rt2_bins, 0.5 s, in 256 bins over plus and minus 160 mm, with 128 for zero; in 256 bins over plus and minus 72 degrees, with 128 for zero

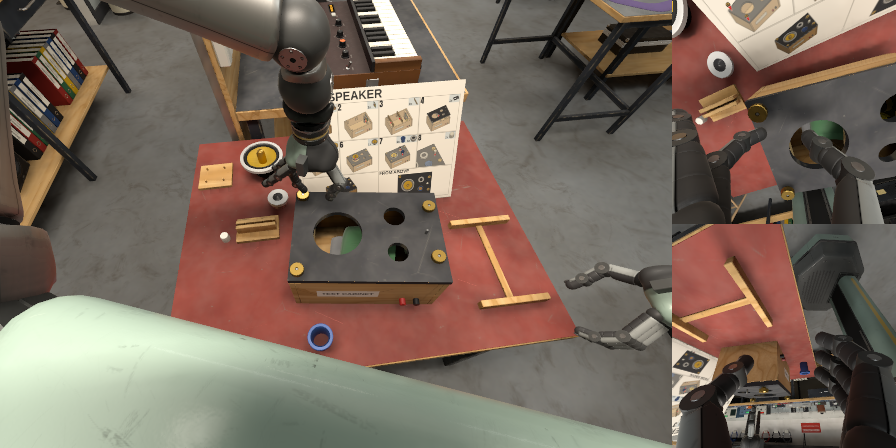R 363 -371 963, -6 57 -82, -99 -11 0, 70, tips 0 -45 145, 23 44 147, 0 43 147, -23 43 147. L 479 141 999, 0 0 -100, -11 -99 0, 39, tips 0 29 145, 23 -101 131, 0 -28 147, -23 -101 131. Base. Camera 121 14 1473, 52 12 -85, 23 -97 0

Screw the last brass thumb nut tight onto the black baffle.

0 128 128 128 128 128 128 112 128 128 128 128 128 128 128 128 128 128 128 128 136 153 117 129 128 160 177 128 128 128 128 128 128 128 128 128 128 128 128 128 128 128
